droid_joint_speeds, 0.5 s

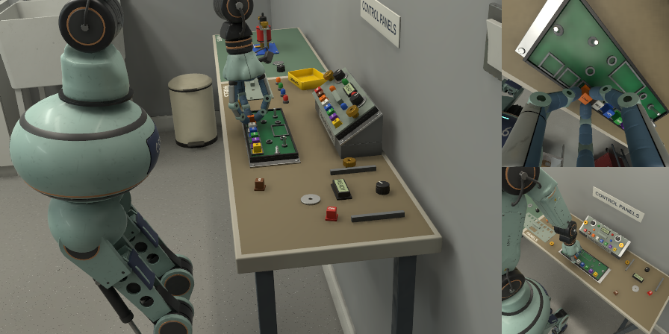R joints 4 15 142 -19 12 90, 302 -43 39, 7 -8 -99, 24 -97 10, 14, tips 0 -15 146, 13 8 146, -14 9 146. Torso joints 289. Base. Camera 231 -1361 542, 4 90 -43, 99 -8 -7

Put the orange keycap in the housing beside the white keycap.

[-0.07, 0.01, 0.06, -0.73, -0.07, 0.78, 1.00, 0.000, 0.000, 0.000, 0.000, 0.000, 0.000, 0.000, 0.000, 0.000, 0.000, 0.000, 0.000, 0.000]
